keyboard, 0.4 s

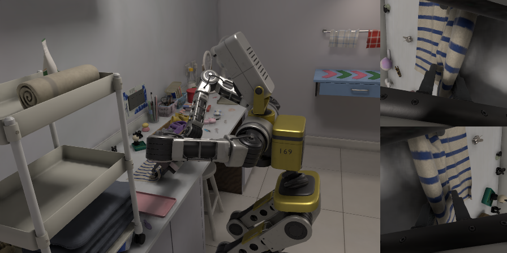R -141 705 1346, -60 75 28, -70 -66 28, 31. L -181 707 1248, -60 75 27, 69 66 -29, 28. Base. Camera 1492, -2 37 93, 100 6 0

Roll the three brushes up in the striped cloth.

R> d11 r15 s6 x3 L> d11 r14 s6
